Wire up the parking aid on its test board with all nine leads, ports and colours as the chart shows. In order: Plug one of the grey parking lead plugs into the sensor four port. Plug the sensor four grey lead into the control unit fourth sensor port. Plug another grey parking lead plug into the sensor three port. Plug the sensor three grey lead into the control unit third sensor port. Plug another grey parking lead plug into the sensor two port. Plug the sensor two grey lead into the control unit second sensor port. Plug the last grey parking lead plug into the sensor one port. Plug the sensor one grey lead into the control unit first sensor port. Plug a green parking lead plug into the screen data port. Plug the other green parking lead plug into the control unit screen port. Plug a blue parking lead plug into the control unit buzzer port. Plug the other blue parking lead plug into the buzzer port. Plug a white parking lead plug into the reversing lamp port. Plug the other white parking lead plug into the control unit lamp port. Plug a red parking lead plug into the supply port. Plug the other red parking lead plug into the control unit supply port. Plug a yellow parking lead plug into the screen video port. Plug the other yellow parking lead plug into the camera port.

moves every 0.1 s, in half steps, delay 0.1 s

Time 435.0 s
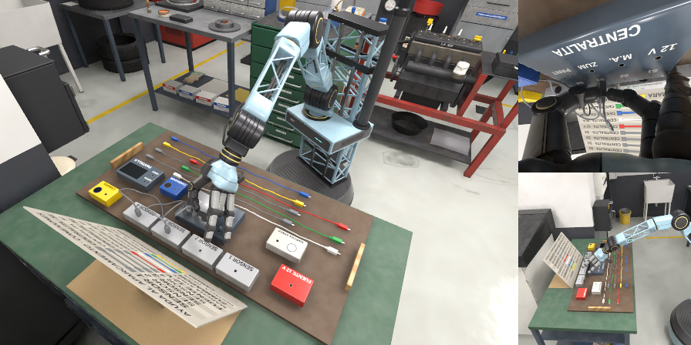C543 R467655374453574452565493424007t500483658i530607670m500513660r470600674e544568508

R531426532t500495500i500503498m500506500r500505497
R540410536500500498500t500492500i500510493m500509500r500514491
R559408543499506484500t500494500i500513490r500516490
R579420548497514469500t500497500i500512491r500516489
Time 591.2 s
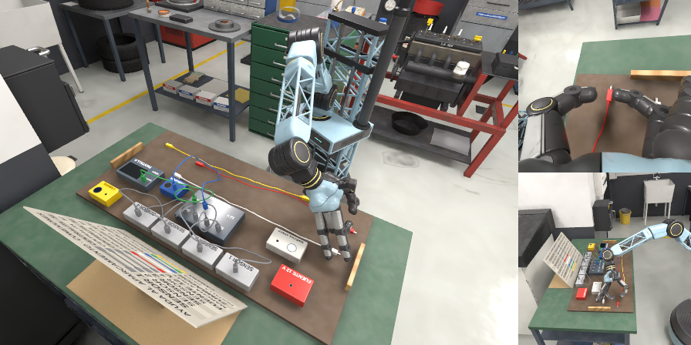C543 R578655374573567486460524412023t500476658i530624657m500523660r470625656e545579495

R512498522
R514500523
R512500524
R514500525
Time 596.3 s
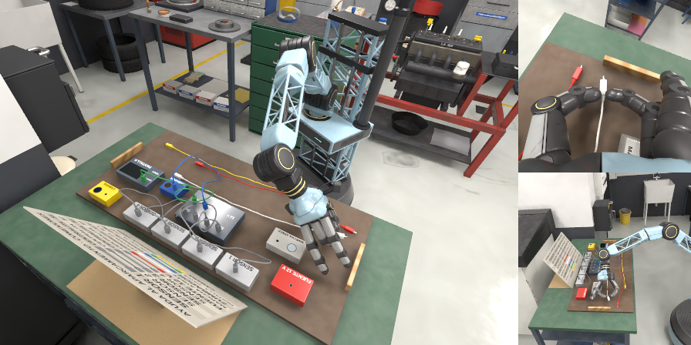C543 R565657362567569474475488404005t500482658i530599675m500511660r470604671e540586491

R500496500i500499500r500492504
hold
Ri500498500r500496502
hold
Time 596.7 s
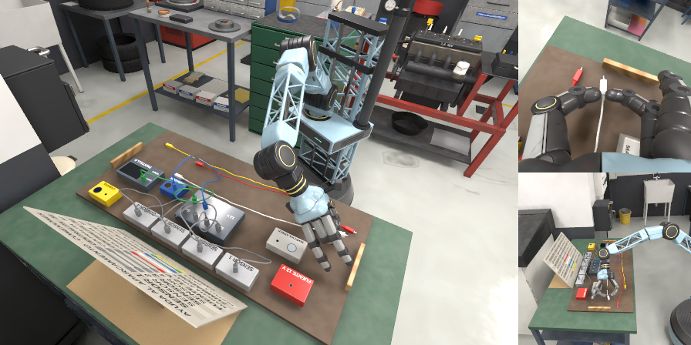C543 R565657362568569474475488404005t500482658i530596676m500511660r470595676e540586491

Ri500498501
Re483506505
Re468512509
Re462516509
R500500500e464516508
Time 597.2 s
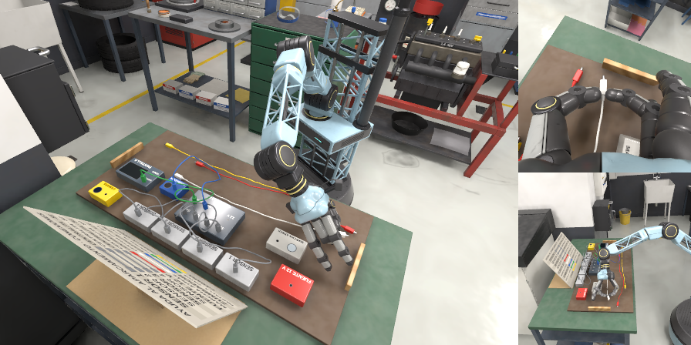C543 R565657362567569474475488404005t500482658i530595676m500511660r470595676e535588493

Re464518508
Re464518508
Re464520506
Re464522506
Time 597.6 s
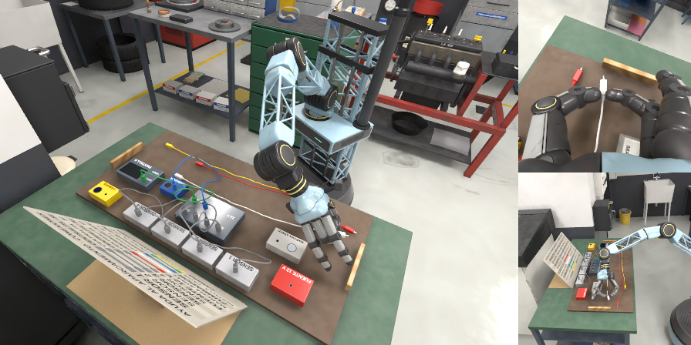C543 R565657362567569474475488404005t500482658i530595676m500511660r470595676e528591494

Re466524506
Re467524504
Re467526504
Re467528504
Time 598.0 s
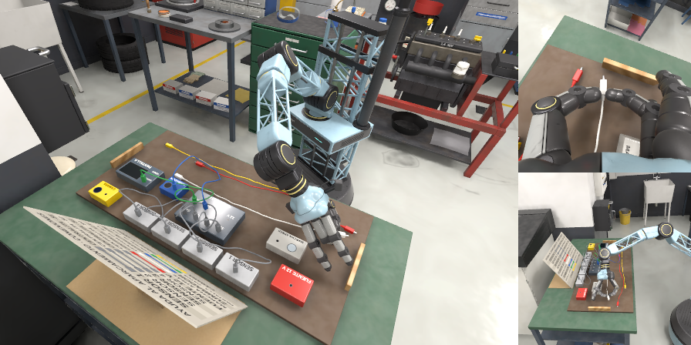C543 R565657362567569474475488404005t500482658i530595676m500511660r470595676e521596495

R500500500e469530503
R502498500e469530503
Re471532501
Re471534501
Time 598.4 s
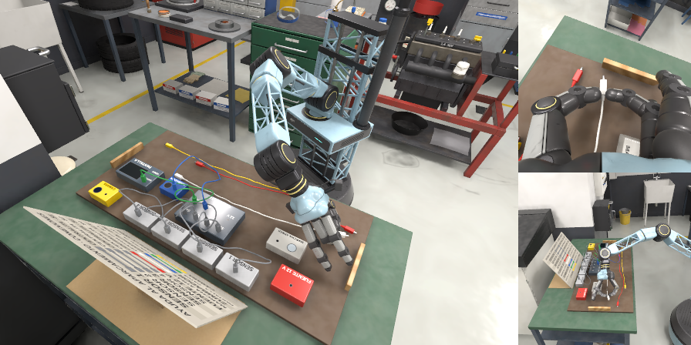C543 R565657362567569474475488404005t500482658i530595676m500511660r470595676e515602496

Re472534499
Re472536499
Re474538499
R500500500e476540500
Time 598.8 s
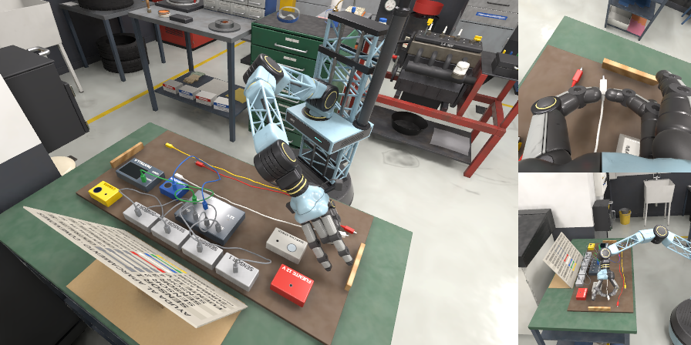C543 R565657362567569474475488404005t500482658i530595676m500511660r470595676e509610496

Re478538496
Re480540497
R504496499e485536495
R517484497e497518493
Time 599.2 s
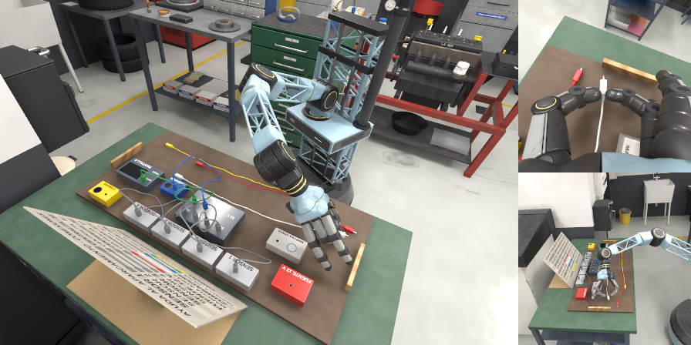C543 R565657362567569474475488404005t500482658i530595676m500511660r470595676e505617495

R532470491498500500500
R551462485496502501500
R567462477496502501500
R582468472494504501500
